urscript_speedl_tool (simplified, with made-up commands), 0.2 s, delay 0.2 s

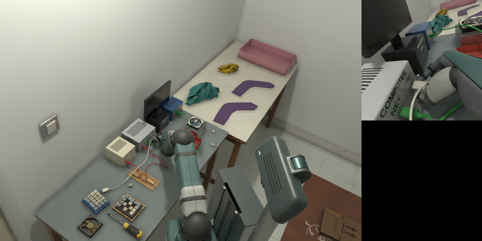R -15 1344 1298, -68 57 47, 61 6 79, 4, tips 10 35 122, 15 63 126, 7 45 63. Base. Camera 1388, 7 68 73, 99 -10 0

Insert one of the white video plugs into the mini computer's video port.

speedl(in_tool([0.009, 0.002, 0.006, 0.00, 0.00, 0.00]), a=5)
rq_move(255)
set_thumb([0.000, 0.000, 0.000])
set_index([0.000, 0.000, 0.000])
set_middle([0.000, 0.000, 0.000])
set_base([0.000, 0.000, 0.00])
